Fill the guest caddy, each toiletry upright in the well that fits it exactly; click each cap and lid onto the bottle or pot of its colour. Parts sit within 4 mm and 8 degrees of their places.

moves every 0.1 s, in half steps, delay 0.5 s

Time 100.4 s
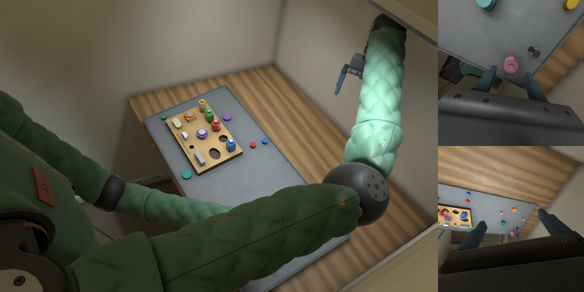C555 R602684416489596476585497448110e559636314 L523748319500600501573501431060e410728361

hold
hold
L497500503
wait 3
L497514500
L497528497
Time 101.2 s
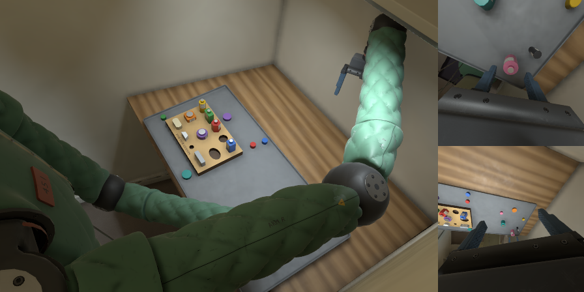C555 R602684416489596476585497448110e559636313 L523751319500600500572500431060e410729362

L496540499
L497542500
L499538501
L499526501499500499481
L497514500
L497506500
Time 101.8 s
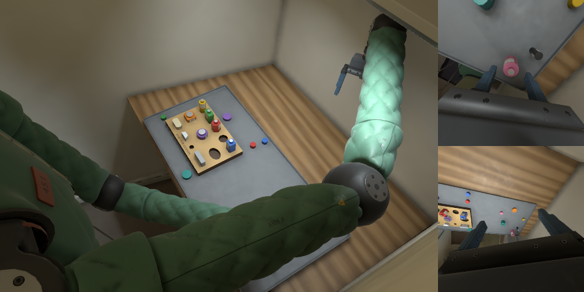C555 R602684416489596476585497448110e559636314 L523753319500600500572500431060e409729362

L499502499500500500500
hold
hold
L499500501500500500460
hold
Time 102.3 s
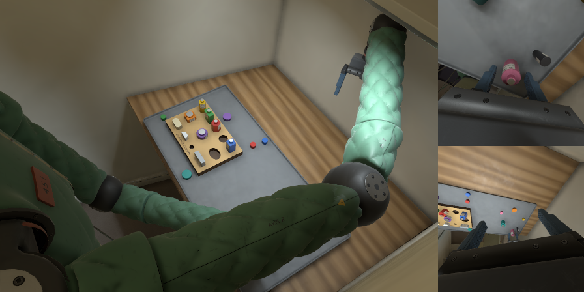C555 R602684416489596476585497448110e559636314 L523761319500600500573500431052e407730361

L497500500
hold
L496496501
L497484506
L496470513500498500500
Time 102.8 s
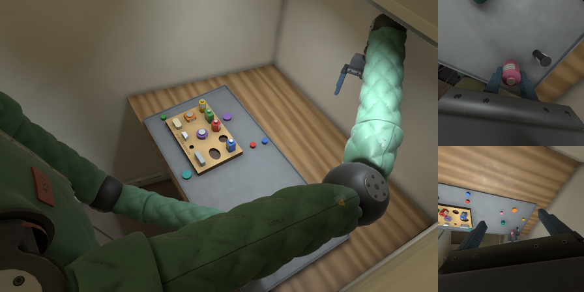C555 R602684416489596476585497448110e559636314 L523762319500600500573500431036e407729361

L491458537500496500500
L487452564500496500500
L482450588500494500500e490498555
L479456599500494500500
L478462606500492500500
L478466606500492500500
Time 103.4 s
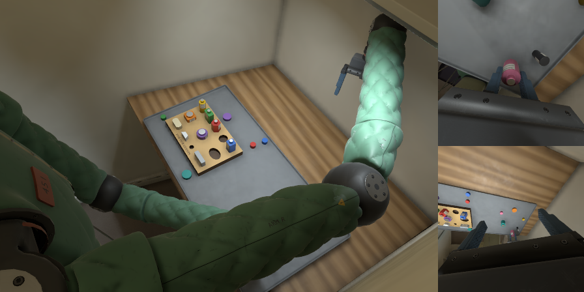C555 R602684416489596476585497448110e559636314 L523760319500600500573500431035e407729362

L478466606501492499500
L476468610501492499500
L475470609501492496500
L475472609500492494500e468492562
L476474607500492492500
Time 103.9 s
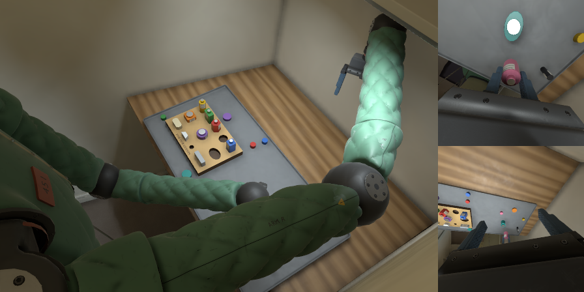C555 R602684416489596476585497448110e559636314 L520748339500600499576499435035e403729373

L476474607500492492500
L475478606499492493500
L476478607500492494500
L476482610500492494500
L478484612501492496500
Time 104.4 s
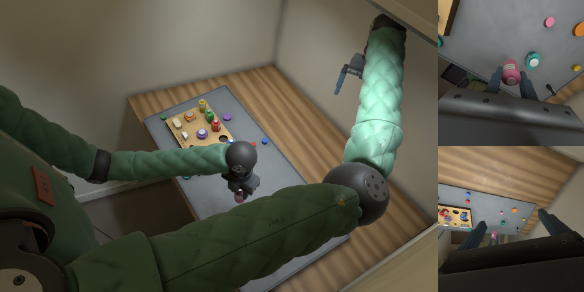C555 R602684416489596476585497448110e559636313 L514739369503600499581497441035e396728387

L476490610500492497500
L479496610500492500500e480478554
L479506607500494503500e487478552
L482514596500494506500e495480544
L485524585501494510500
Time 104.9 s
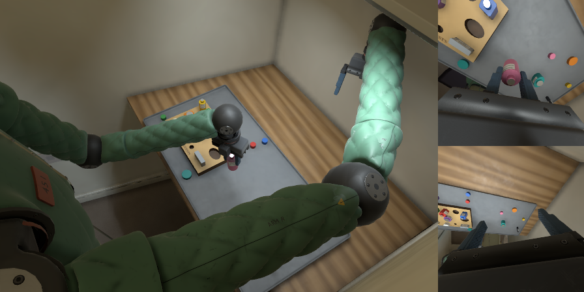C555 R602684416489596476585497448110e559636313 L508733397509600499584492447035e386726400

L489534575501494513500
L490548561500494511500
L491558548500496508500
L494564531
L497562517
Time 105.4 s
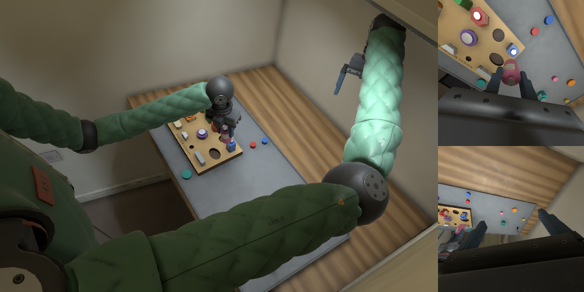C555 R602684416489596475585497448110e559636313 L503733424508600499588492452035e381721412

L497550506
L497534500
L500516497
hold
L499500499
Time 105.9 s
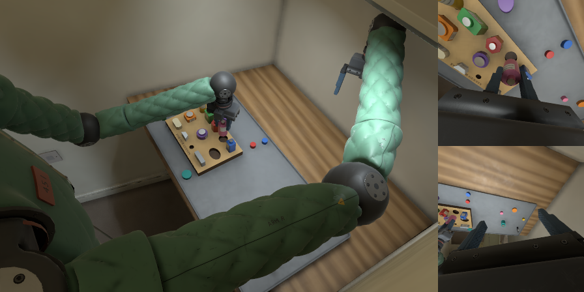C555 R602684416489596475585497448110e559636313 L501744439500600499590500456035e381719416

hold
hold
hold
L500500497
L501500496
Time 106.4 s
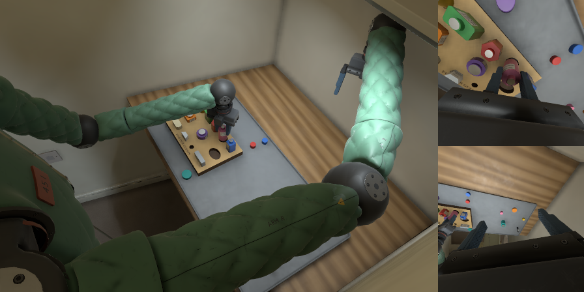C555 R602684416489596475585497448110e559636313 L501754440500600500590500456035e379720415

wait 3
L499502499
L499506499
L500510500500502500500
L500510500
L499510499
L500510497
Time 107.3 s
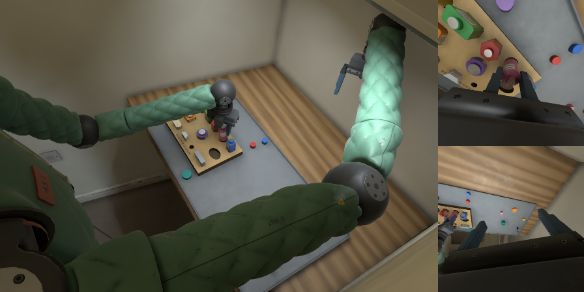C555 R602684416489596475585497448110e559636313 L501754440500600500590500456035e380720415

L500512497
L499510499
L499510499
L499510499
L499512499
